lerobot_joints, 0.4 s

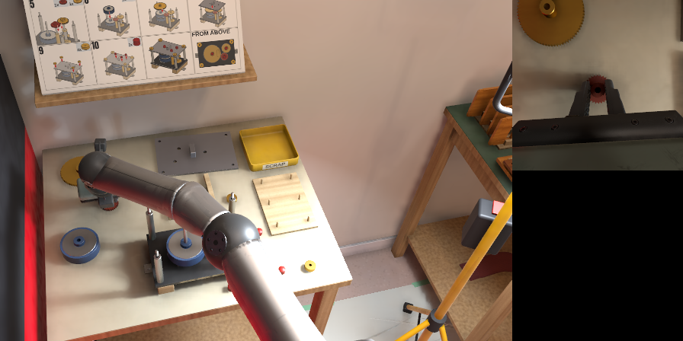R joints -13 74 44 43 -63 57 50, 769 324 24, 41 0 -91, 0 -100 0, 21. Torso joints 533. Base. Camera -130 247 1100, 63 -21 -74, -25 -97 6
{"j1.pos": -12.5, "j2.pos": 74.2, "j3.pos": 43.9, "j4.pos": 43.1, "j5.pos": -62.8, "j6.pos": 57.3, "j7.pos": 49.7, "grip.pos": 19, "t1.pos": 533.4, "forward.pos": 0.0, "left.pos": 0.0, "turn_left.pos": 0.0}

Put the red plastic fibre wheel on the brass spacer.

{"j1.pos": -5.6, "j2.pos": 63.7, "j3.pos": 46.0, "j4.pos": 59.1, "j5.pos": -63.2, "j6.pos": 56.8, "j7.pos": 54.7, "grip.pos": 0, "t1.pos": 532.3, "forward.pos": 0.0, "left.pos": 0.0, "turn_left.pos": 0.0}
